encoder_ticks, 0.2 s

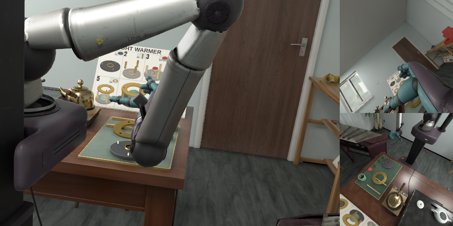R joints 83 70 21 124 -92 -89 63, 390 -125 1028, 60 79 10, 71 -59 39, 91, tips 15 -12 123, 19 105 124, 4 83 122, -13 89 122, -28 97 106. Torso joints 737. Camera -585 -377 1271, 95 14 -28, 18 -98 11
2992,2844,2282,3460,998,1041,2762,91,15,-12,123,19,105,124,4,83,122,-13,89,122,-28,97,106,737

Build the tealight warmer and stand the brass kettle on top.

2992,2843,2283,3461,999,1041,2761,71,15,-12,123,16,106,124,6,43,79,-10,39,70,-21,37,74,737
